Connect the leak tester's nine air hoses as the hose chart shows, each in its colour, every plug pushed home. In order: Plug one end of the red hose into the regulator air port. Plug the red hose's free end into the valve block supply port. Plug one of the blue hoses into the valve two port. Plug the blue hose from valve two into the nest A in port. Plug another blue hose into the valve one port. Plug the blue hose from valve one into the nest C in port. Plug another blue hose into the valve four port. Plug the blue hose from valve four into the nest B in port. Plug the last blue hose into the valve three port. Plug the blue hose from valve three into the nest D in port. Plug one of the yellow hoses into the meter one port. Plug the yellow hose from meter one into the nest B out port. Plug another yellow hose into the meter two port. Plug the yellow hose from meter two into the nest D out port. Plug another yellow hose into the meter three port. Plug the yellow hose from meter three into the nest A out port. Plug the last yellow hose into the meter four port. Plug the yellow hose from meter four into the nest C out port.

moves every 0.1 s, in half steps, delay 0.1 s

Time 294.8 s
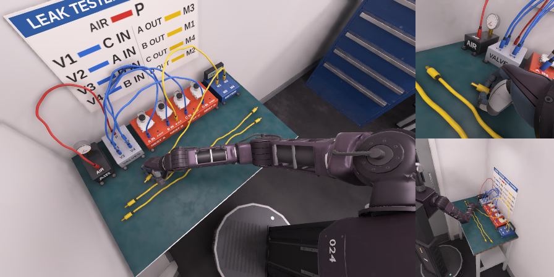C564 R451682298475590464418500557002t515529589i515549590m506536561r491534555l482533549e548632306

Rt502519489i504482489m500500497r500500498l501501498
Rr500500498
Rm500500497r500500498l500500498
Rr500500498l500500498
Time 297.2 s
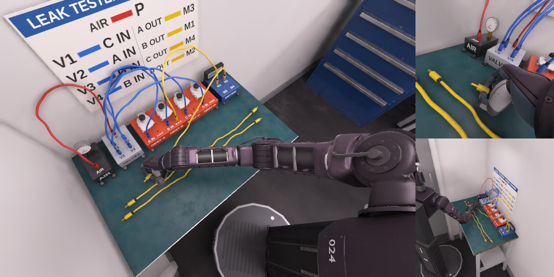C564 R451675299476591465417499556000t515530589i516548591m506537553r492535548l483531547e549633306

R528422531523478496500
R530426537526474495500
R532434536525474493500
R531438534525474493500
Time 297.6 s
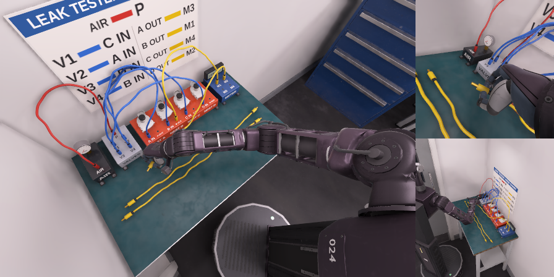C564 R458660307484596478409494541000t515530589i516548591m506537553r492535548l483531547e553626318

R532440536526474495500
R530442537526474495500
R530442537525474493500
R533444538525474493500e516446554
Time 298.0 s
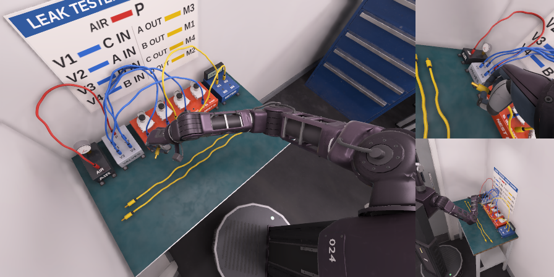C564 R464648316491599495403492521000t515530589i516549591m506537553r492535548l483531547e556618329

R535446537526474495500
R535444539527474496500
R535444539527474496500
R536444541525474497500
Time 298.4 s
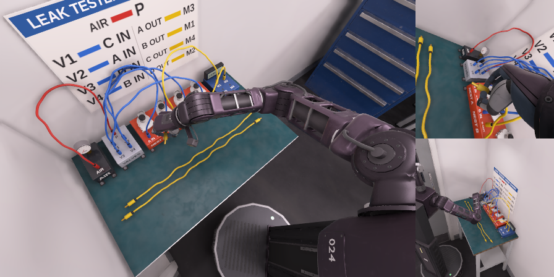C564 R472637325493599513400493501000t515530589i516549591m506537553r492535548l483531547e561606339

R537444542525474497500
R540444543526474499500
R540446545527474501500
R541448547525474502500
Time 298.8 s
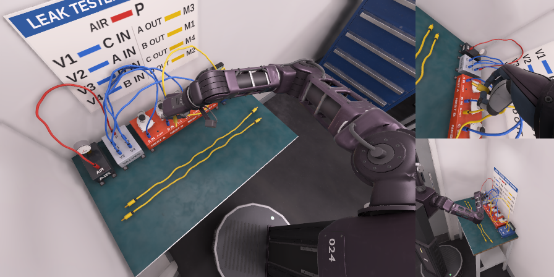C564 R479626334490595528402495483000t515530589i516549591m506537553r492535548l483531547e568596345

R542446549524474504500
R545446550523474507500
R547448549523472507500
R546448552523472507500e549320486
